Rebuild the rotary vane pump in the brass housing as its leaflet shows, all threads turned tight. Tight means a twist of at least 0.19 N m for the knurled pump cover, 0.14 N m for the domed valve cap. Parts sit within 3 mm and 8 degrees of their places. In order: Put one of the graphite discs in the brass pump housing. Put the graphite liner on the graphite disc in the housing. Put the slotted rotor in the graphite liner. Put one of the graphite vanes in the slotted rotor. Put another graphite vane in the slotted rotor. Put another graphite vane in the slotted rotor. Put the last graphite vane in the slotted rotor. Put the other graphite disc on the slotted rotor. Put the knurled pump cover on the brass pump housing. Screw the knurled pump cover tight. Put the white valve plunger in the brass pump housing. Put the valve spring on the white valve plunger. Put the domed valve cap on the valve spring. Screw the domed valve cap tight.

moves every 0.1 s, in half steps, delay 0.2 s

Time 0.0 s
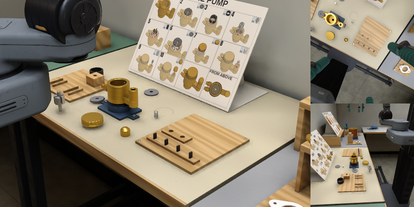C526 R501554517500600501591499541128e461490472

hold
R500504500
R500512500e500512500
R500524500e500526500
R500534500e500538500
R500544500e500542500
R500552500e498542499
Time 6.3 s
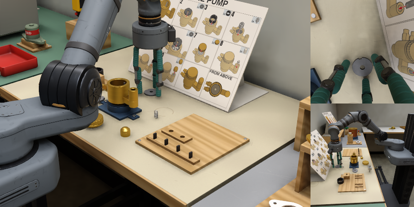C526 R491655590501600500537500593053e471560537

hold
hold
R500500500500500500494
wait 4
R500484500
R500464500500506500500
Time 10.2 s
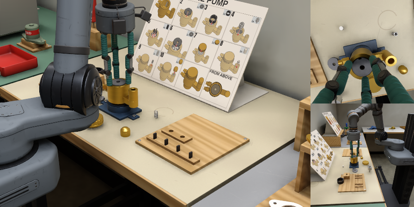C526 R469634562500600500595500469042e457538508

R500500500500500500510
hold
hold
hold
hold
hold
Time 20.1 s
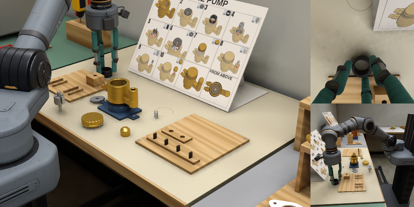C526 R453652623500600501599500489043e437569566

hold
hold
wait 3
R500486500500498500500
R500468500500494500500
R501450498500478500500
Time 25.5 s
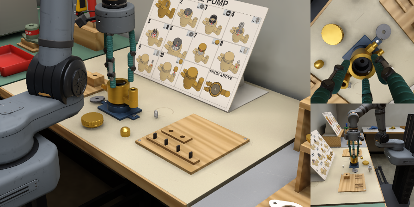C526 R469634562500600500435500576053e448536511

R500490500507504498500
R498480503515510494496
R489476502526518489500
R480482503532524487494
R475486504537526488500
R472490504537528490496e456508415
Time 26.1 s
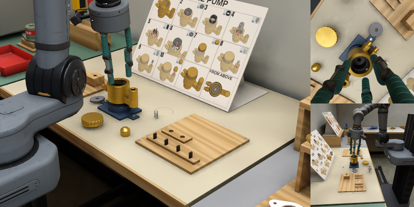C526 R468630562507599514443492582048e444534503

R478492503528522496500e498508429
R483496502520516500500e540504447
R487498500516512502500e554502458
R487498500516512502500e550500467
R480496500518516503495e545500474
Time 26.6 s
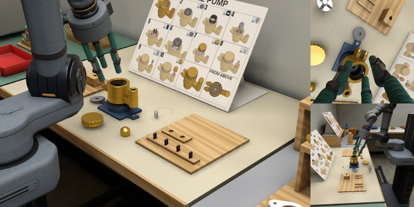C526 R461628563518591538459472587042e439535483

R469496502522524511500e541498478
R456498502523532520493e536498485
R447500500520536527500e525500496
R444502501512536531493e514500505
R444502501506538535500e508496513
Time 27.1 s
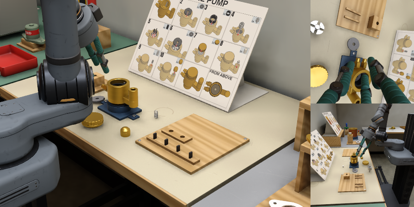C526 R453627563520585550481454587031e451536476

R447502500500536533496e503494522
R452504497489534532500e493492532
R455504494477532530500e485492544
R458506496470530527500e479496554
R461508496466528522500
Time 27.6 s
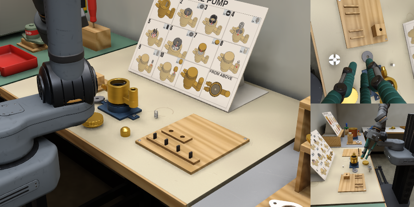C526 R439628563511589543525455586024e452535481

R464510495464526518500
R466512495464526515500
R475518494466526512500
R485518496472520507500
R494510498486510502500
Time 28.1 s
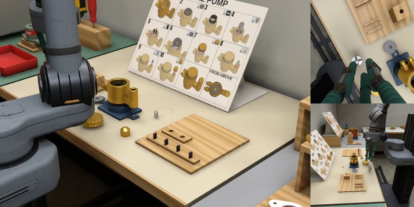C526 R429630562502599510553490584024e446535499

hold
R501500498
R502500501500500500500
hold
R500500500
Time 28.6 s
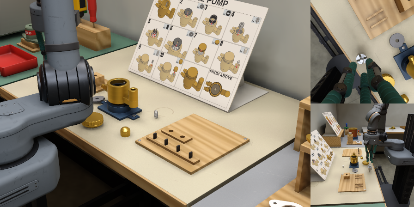C526 R428632561500600501559499581024e443536507

R498504499
R500516500
R499530502500500500497
R499536502
R497536500500500500496
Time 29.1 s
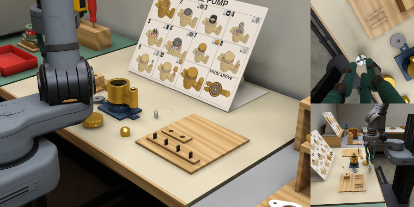C526 R428635561500600500559500581024e443536508

R498530499
R500520500
R500510500
hold
R500500500
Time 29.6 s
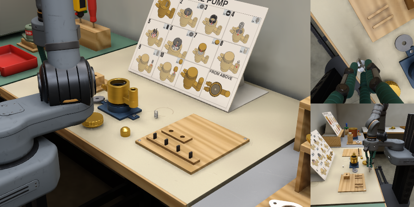C526 R428643561500600500559500581018e442538512

R500500500502500501489
hold
hold
R500500500
hold
hold
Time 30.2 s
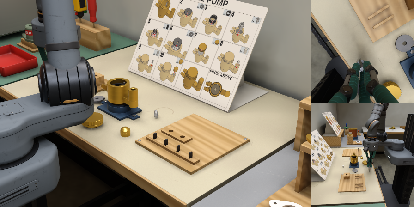C526 R428643561500600501559500581010e442538512

R500500500500500500497
hold
hold
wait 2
R500484500
R500464500
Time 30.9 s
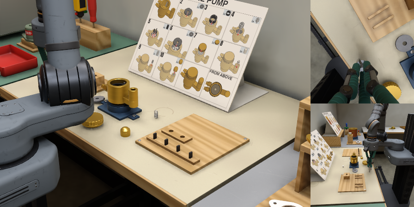C526 R427643561500600501559500581009e442538512

R501436498500496500500
R506416499498494499500
R524408501498492499500
R547416500500492500500
R573440500500492500500
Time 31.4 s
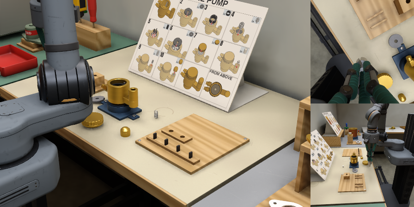C526 R429627561500600501557499582009e443536506

R593464500498492499500
R603486502498490499500
R606498502500490500500
R600504500500492500500
R590508500500494497500
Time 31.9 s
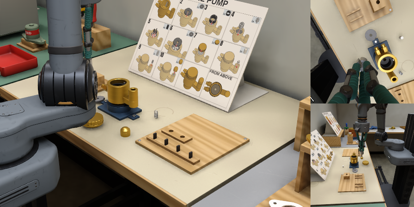C526 R448616562500600501550500587009e449535501

R563514502500494497500
R536518502
R514512501
R504504498501500498500
hold
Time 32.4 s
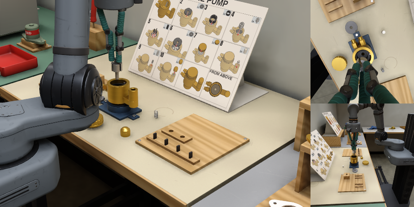C526 R469619562499600500545500589009e456537504

hold
R499514502500502500500
R498530503500504500500
R499540502500506500500
R499538502500506500500
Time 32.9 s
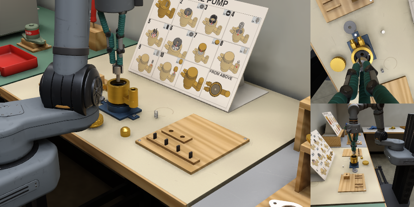C526 R469622562500600500546500589009e456537504

R500530500
R500524500501502498500
R500520500
R500516500
R500516500
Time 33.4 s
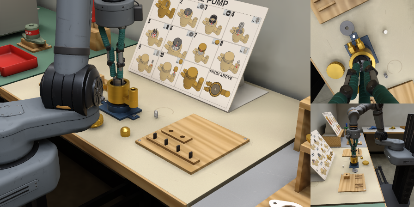C526 R469631562501600500549499587009e457538506

R500516500
hold
hold
hold
R500500500499500502514
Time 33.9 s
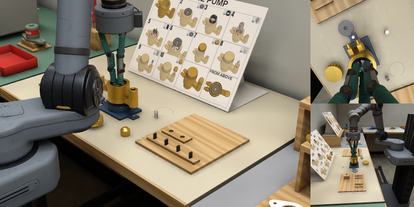C526 R469634562501600501549499587009e457538507

hold
hold
hold
hold
hold
hold
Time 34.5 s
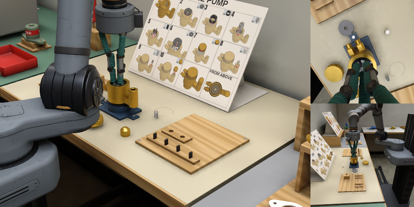C526 R469635562500600500549500587011e457539507

hold
hold
hold
R502488497505506496500
R505476494512512494500
R512472481520520490500
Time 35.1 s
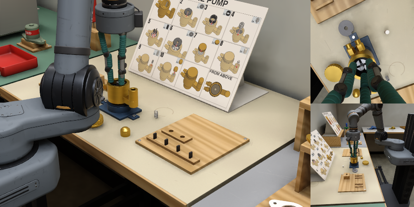C526 R469634562500600501549499587023e457539507

R520478467528528486500
R527486458531534486500
R530490453531536486500e495492394
R530494450528536489500e498498403
R532496444525540494497e499500412
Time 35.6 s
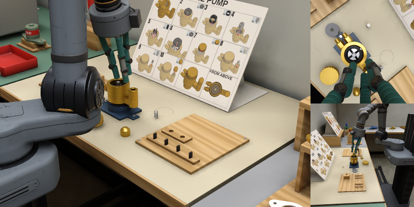C526 R474628555515597522567474570023e454534487

R534498438517544500500e501502428
R535500434509546504500e502502444
R537502430507548508500e502500451
R536502432504546511500
R533504432499546514500
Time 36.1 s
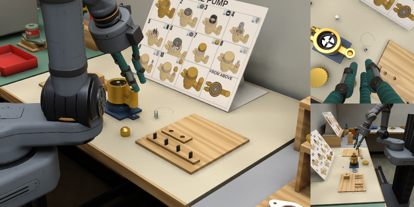C526 R483628538528591530587462533020e454534464

R530508437494544518500
R525518444490540523500
R521526448487538528500
R517536460486536529500e533502542
R509542474486532529500
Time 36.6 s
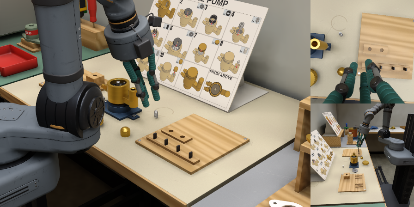C526 R491630521522596516598479496020e453534459

R503542482486528525500
R499534494488522519500
R498520499493512510500
R500506500498504503500
hold
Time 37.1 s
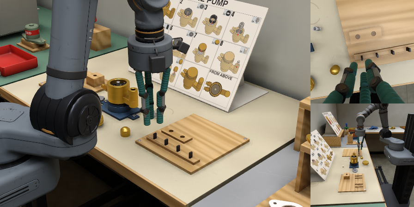C526 R493641516501600501596500471020e463536471

hold
R500512500
R500524500500502500497
R500534500500504500500
R502536501501504498496
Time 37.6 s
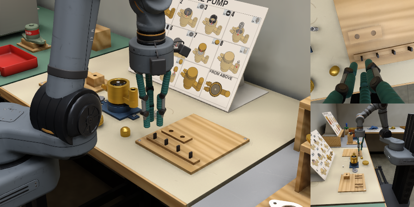C526 R493642516500600500596500471020e464536473

R500530500
R500522500
R500512500
hold
hold
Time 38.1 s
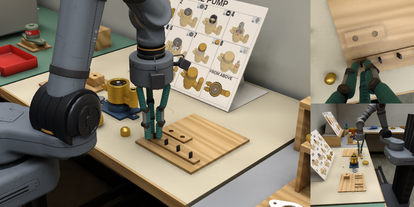C526 R493651516501600500595500468016e467538477

R500500500500500500484
hold
hold
hold
hold
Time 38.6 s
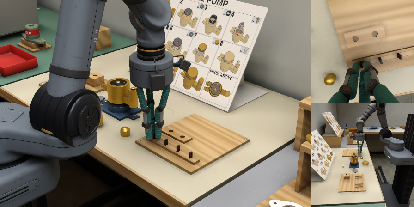C526 R493651516501600500595500468011e467538477

hold
hold
hold
R500480500
R500460500
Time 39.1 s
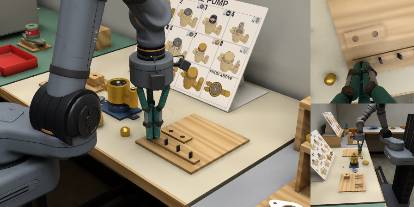C526 R493651516501600501595500468005e467538477

R498452499
R500458497
R500476500
hold
R500500500
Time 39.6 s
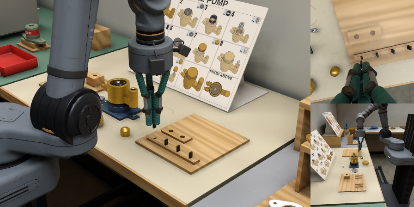C526 R493641516501600501595499469005e464536472

hold
R500498500
R500486500
R499468504
R490446517
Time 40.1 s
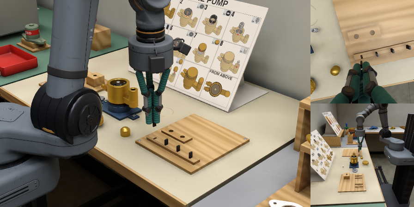C526 R493640516501600500595500468005e464536472

R478434533
R464444558499500502500
R452466577
R448486586
R444496591
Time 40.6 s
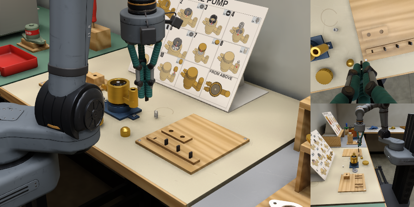C526 R487626525501600501595500468005e460535472

R444500591
R446502589
R449506584
R454510575
R468516553
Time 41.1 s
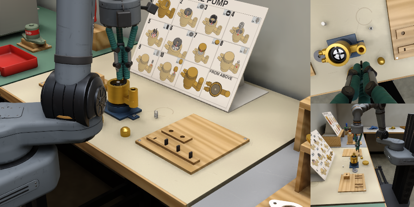C526 R474625547500600500595499468005e459536490

R483518530
R493512512
hold
hold
hold
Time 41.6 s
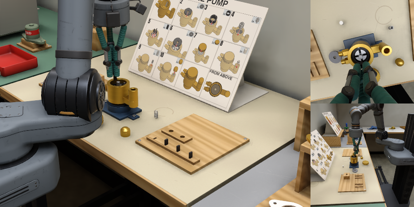C526 R466629559500600500595500468005e458539502

R501510498e504508498
R501520498
R500522500502502501500
R500520500
R500516500
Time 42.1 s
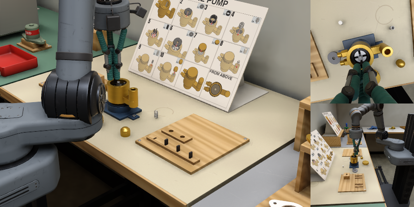C526 R466632559500600500595500468005e458540502

R500512500
hold
hold
hold
R500500500500500500514
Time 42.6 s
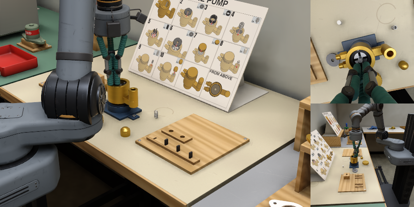C526 R466635559500600501595501468005e459540502

hold
hold
hold
hold
hold
hold
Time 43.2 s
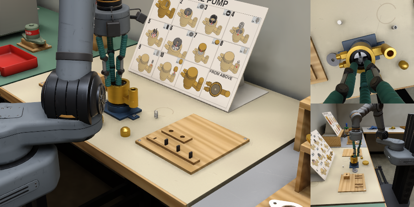C526 R466635559500600501595501468019e459540502

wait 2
Re496492505
hold
Re490488507
R501502498e484486511
Re483488510
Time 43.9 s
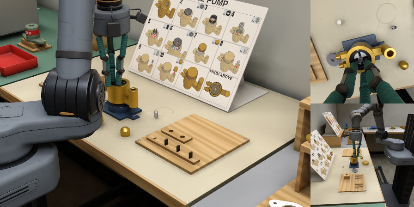C526 R466635559500600501595501468019e458539503

hold
Re483494510
Re478494513
Re476494512
Re478496513
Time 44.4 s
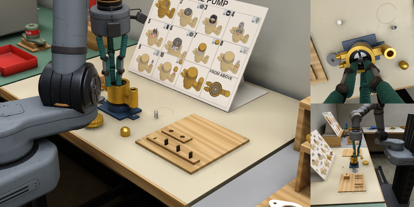C526 R466635559500600501595501468019e454536505

Re478498513
Re475498514
R500502500e475498514
Re474500515
Re475500516
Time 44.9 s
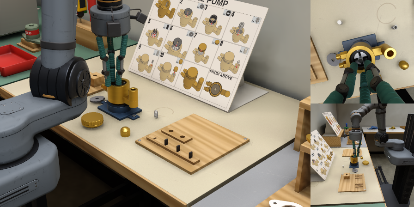C526 R466634559499600501595501468019e448535507

Re475500516
Re474500518
Re474502518
Re474502518
R502504501e476502519
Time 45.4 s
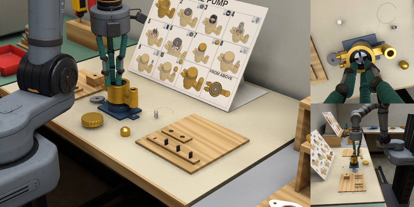C526 R466634559499600501595501468019e440535511

Re477502520
Re478502519
R502502501e478502519
Re480504520
R502502501e481504518
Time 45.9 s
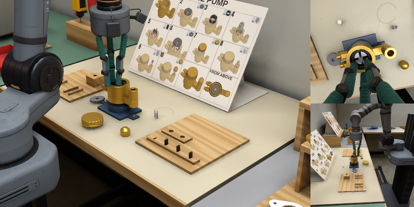C526 R466634559500600501595501468019e434535515

Re482506517
R502502501e484506515
Re485508514
R503494500502498497500
R506482499509498494500
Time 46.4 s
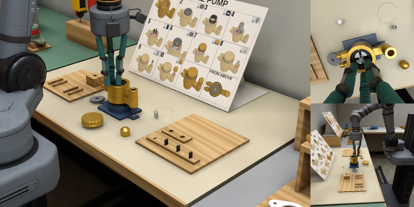C526 R466635559499600501595501468020e428536519

R515474486520500487500
R527474470533500480500
R535480456538500473500
R541486448536500469500e422500451
R550494440530500467500e432504481
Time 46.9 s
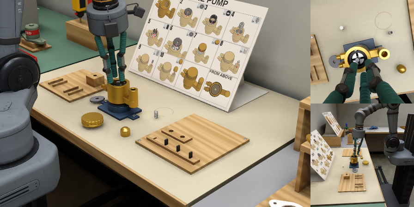C526 R469630556509598516595497468020e419534510

R556496429520502467500e455504506
R560498420505502474500e488502519
R560500417493502482500e516498519
R558502416483502492500e537496510
R556502415477502500500
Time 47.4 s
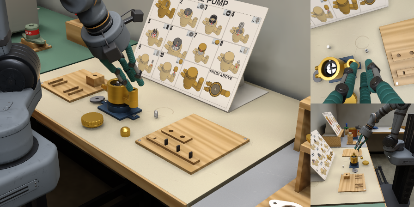C526 R483628538535586538591478465020e405535506

R551510418473502512500
R542520427470502527500
R534532438468500536500
R526546452470500540500e616518499
R513548470476500535500
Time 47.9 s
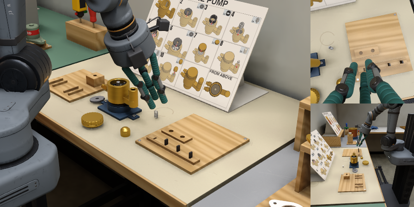C526 R495629518533592523591475468020e422534507

R501542486481500528500
R502526494488500519500
hold
hold
hold
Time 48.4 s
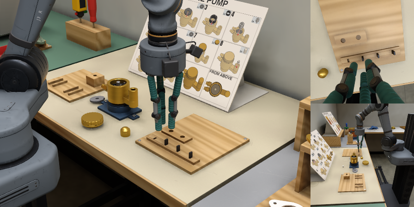C526 R500640508501600501596499471020e447539507

hold
R500502500
R499502502
hold
hold
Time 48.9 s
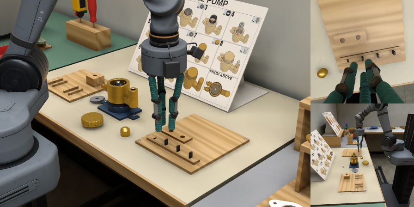C526 R500641508500600500596500471020e447539507

hold
R500502500
R501512498500502500500
R502524497500504500500
R502532497500506500500
R501534498500506500496
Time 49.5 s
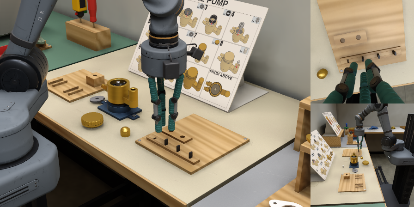C526 R500642508500600500596500471020e448539507

R501530498
R500522500
R498512499
hold
R500500500
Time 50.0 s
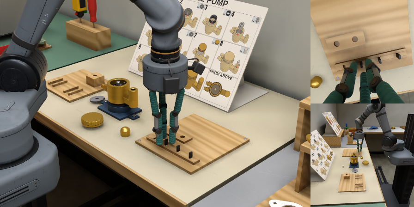C526 R500650508500600500595500467020e452542507

R500500500500500500481
hold
hold
hold
hold
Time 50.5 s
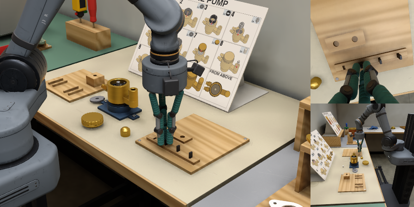C526 R500651508500600500595500467007e452542507

hold
hold
hold
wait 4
R500480500
R498460499
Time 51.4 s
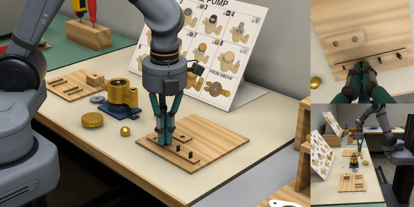C526 R500651508500600500595500467005e452542507

R498454499
R500460500
R500476500
R500492500
hold
